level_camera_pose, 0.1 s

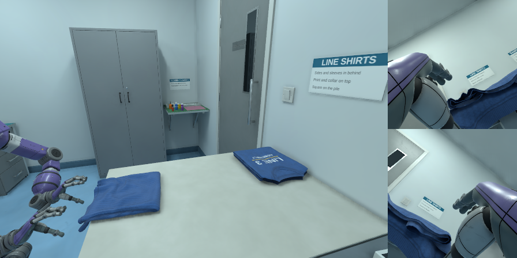R -524 544 571, 94 24 23, 24 -97 6, 96, tips 15 -13 123, 21 106 124, 4 107 125, -13 107 122. L -552 544 756, 97 24 7, -24 97 -1, 96, tips 15 12 123, 21 -105 124, 4 -106 125, -12 -107 121. Base. Camera 1334, -1 30 95, 100 2 0
R369636393594524523524403506096t500500500i500500500m500500500r500500500 L362636439597524507476597499096t500500500i500500500m500500500r500500500 B500500500

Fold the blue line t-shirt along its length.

Lm500499500
